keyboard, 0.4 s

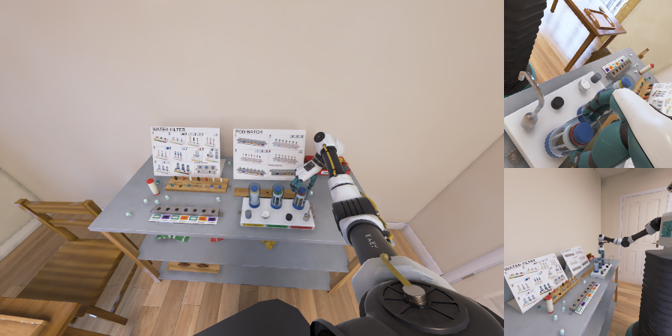R 230 570 525, 0 100 0, -95 0 -32, 55, tips 16 12 125, 24 81 125, 6 81 126, -10 42 56, -22 42 51. Base. Head -22 40. Camera 723, 0 65 76, 100 0 0

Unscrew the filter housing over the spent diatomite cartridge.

> d1 f1 s1 e39 z7 thumb -1 -2 0 index -1 1 0 middle 0 1 0 ring 0 -2 8 little 0 -1 6
